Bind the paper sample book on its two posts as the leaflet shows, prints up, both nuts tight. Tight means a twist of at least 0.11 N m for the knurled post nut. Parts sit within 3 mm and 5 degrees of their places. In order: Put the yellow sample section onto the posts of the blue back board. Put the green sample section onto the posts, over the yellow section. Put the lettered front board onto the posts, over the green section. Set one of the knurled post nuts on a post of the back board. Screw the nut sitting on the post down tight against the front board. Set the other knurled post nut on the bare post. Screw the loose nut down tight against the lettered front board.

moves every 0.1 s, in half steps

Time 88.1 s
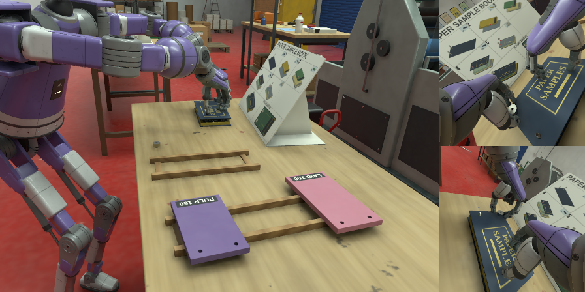C525 R500597539500600500566500575046t515516624i521577625m504576625r488578622e443540459 L502596572499600500401499516029t515475624i523431626m506431625r490460566e429534634

L504500501500398498500
Rm500501500 L504500501500394500500e574494453
Rt499502500 L502502498502390500500
L502498500502388500500
L502500500502386502500e581500422
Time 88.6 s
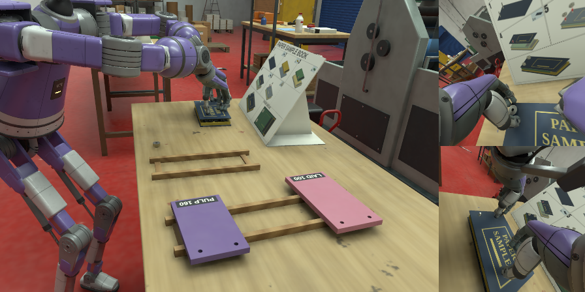C525 R500597539500600500566500575046t515516624i521577625m504577625r488578622e443540459 L502596572500600499433499426029t515475624i523431626m506431625r490460566e448534622

L500502500502388502500
L500500498502408502500
L500502498502452502500
Ri500497500 L500502500502484502500
hold
